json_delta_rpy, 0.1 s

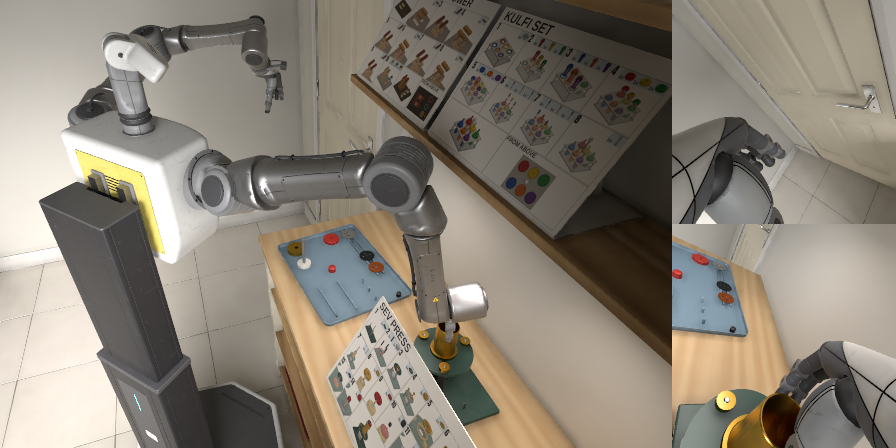R 272 -708 187, 0 1 -100, 97 23 1, 48, tips 13 17 134, 26 81 135, 7 81 135, -11 47 61. L 661 83 488, 0 0 -100, -94 -35 0, 104, tips 9 10 133, 25 -112 135, 6 -113 135, -11 -113 131. Base. Camera -555 -843 1083, 70 39 -59, 49 -87 1

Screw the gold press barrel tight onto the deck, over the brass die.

{"right": {"position": {"x": -0.9, "y": -1.2, "z": 0.0}, "rotation": {"roll": 0.2, "pitch": 0.3, "yaw": -6.9}, "grip": 0.32}}
